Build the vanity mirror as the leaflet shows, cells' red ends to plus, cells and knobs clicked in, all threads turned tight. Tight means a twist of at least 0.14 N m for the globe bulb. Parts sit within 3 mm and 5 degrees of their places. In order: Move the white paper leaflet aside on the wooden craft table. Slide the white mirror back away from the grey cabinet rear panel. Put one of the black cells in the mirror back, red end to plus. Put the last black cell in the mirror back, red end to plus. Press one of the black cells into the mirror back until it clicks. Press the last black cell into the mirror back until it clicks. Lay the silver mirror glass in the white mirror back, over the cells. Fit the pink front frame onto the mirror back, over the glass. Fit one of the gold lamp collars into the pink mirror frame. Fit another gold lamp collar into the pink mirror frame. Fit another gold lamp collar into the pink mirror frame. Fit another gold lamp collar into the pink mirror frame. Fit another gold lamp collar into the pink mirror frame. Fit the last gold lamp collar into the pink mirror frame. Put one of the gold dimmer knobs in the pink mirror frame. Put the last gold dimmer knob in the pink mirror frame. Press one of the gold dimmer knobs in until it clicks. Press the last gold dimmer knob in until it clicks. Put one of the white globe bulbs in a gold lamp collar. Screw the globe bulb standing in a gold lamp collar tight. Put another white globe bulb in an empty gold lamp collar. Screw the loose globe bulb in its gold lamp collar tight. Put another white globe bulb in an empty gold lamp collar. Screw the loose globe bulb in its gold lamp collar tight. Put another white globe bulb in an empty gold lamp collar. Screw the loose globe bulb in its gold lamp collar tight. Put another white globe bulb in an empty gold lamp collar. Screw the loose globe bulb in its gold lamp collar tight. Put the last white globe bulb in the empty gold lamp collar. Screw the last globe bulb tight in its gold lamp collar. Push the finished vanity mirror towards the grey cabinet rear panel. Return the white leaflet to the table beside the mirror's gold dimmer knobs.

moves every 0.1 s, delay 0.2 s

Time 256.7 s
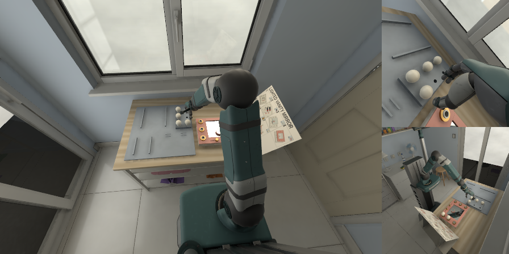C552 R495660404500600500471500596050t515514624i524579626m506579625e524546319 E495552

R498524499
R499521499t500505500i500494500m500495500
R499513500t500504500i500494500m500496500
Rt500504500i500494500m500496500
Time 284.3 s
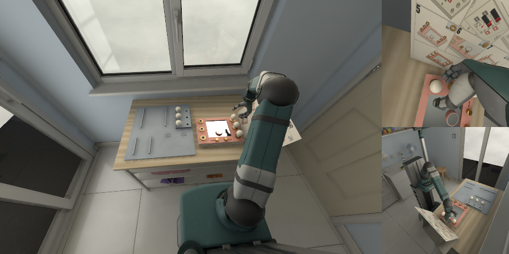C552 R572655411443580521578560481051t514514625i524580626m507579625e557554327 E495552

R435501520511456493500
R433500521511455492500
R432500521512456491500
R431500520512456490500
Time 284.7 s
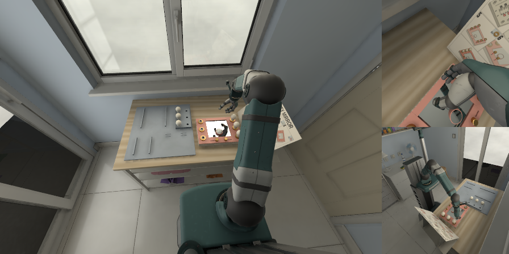C552 R550655418444583500578553533050t515514624i524580626m507579625e546553329 E495552

R430500519512456490500
R429500519513457489500
R429500519514458488500
R429500518515458487500
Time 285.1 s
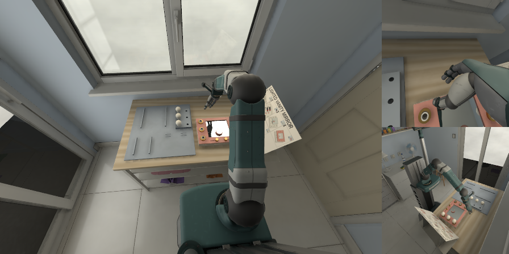C552 R522655425463591484546533583050t515514624i524580626m507579625e535556331 E495552

R430500517516460487500
R430501516516462487500
R437502514513469489500
R450504512509479493500
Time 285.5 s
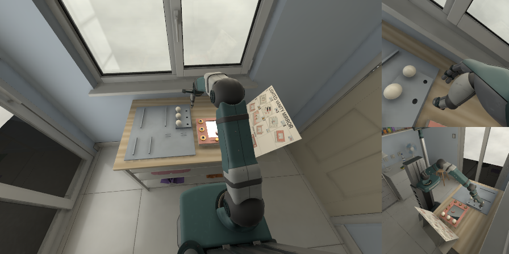C552 R491656434493599492486507599050t515514624i524580626m507579625e523562334 E495552

R467504508505489497500
R484502503
hold
hold
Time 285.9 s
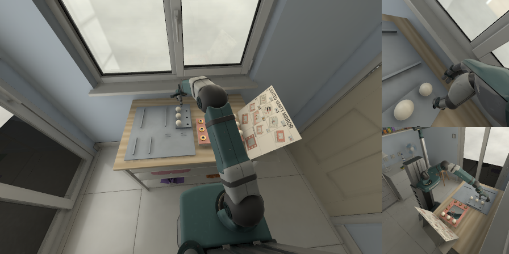C552 R477657437501600500466501594050t515514624i524580626m507579625e516567336 E495552

hold
R496513500
R493525499500499500500
R493530499500499500500
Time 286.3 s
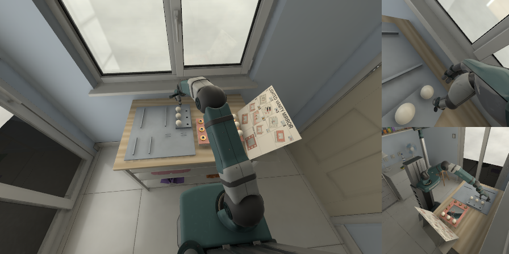C552 R476657437500600500467500594050t515514624i524580626m507579625e516568336 E495552

R495526500t500505500i500495500m500495500
R498523500
R500520500i500494500m500495500
R500512500t500504500i500494500m500495500
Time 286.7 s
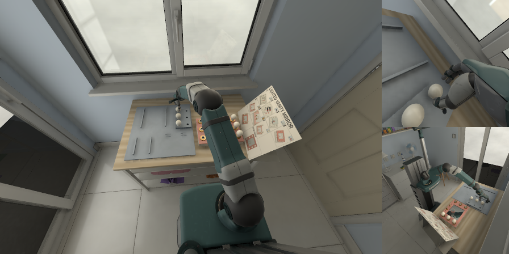C552 R474669437500600500466500594046t515516624i524577626m507577625e514575339 E495552

Rt500504500i500494500m500495500
R500500500t500504500i500494500m500495500
Rt500499500i500499500m500498500
Rt501506499i500497499
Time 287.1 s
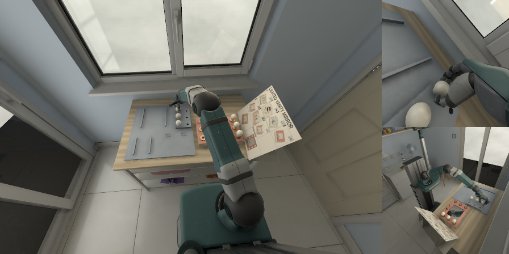C552 R474673437500600500466500594036t515520625i524571626m507571625e513576340 E495552

Rt501512498i500495499m500497499
Rt502516497i499493498m500494498
hold
R500499500t501515497i499491498m499493498
R500494500
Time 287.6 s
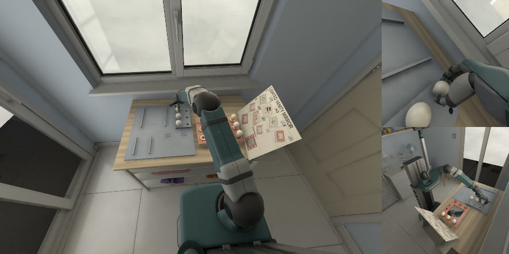C552 R474673437500600500466500594033t515521624i524570625m507570625e514576340 E495552

R500489500
R500487500
R500486500
R501478499
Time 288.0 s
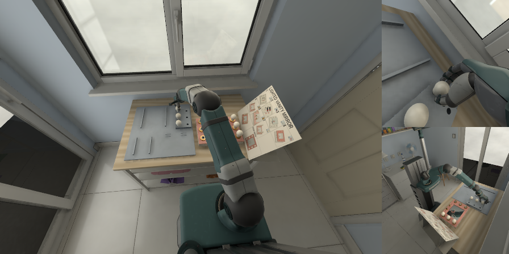C552 R474670437500600500466500594033t515521624i524569625m506569625e514574339 E495552

R503470496
R510466486500501500500
R518469475
R527481461500502500500
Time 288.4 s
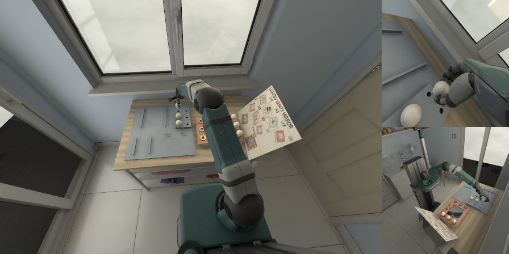C552 R476659435500600500466500594033t515521624i524569625m506569625e516566335 E495552

R533496451500503500500
R536504447499503500500
R538505446499504500500
R538504446499504500500
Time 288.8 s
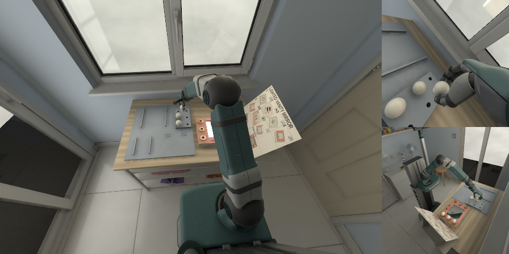C552 R488655416499600501470499595033t515521624i524569625m506569625e523549322 E495552

R538505447499504500500
R538505447499504499500
R537505447499505500500
R535505450499505500500
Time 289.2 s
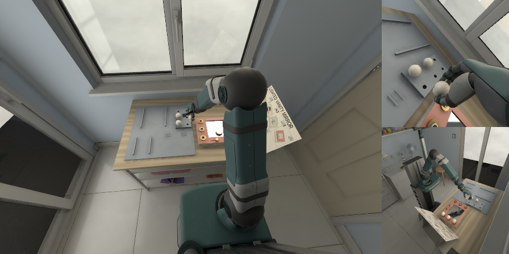C552 R504656393499600501476499597033t515521624i524569625m506569625e530538309 E495552

R532507456499505500500
R526509465499504500500
R519509475499503500500
R511506487499502500500
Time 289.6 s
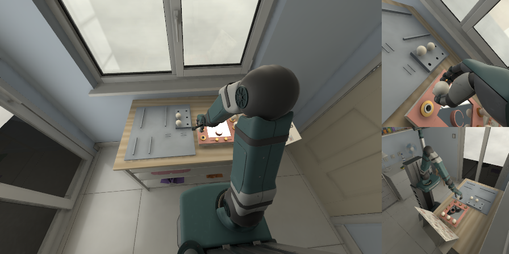C552 R517659374499600501483499599033t515521624i524569625m506569625e534533299 E495552

R505503496
hold
hold
hold
